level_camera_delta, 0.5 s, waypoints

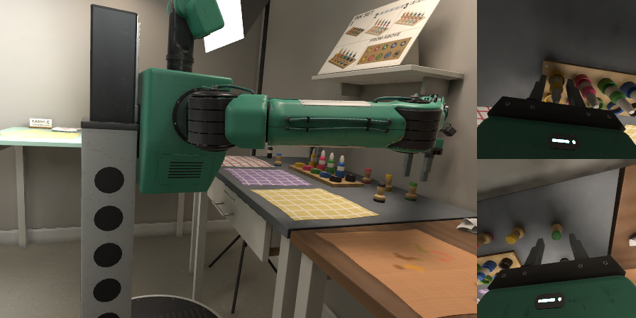R 563 159 923, -1 100 0, 33 0 -95, 52. L 345 190 1296, -1 100 0, 32 0 -95, 42. Base. Camera 1040, 1 17 99, 100 -8 0

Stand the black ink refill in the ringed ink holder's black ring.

R500500500 L458472497500499500503
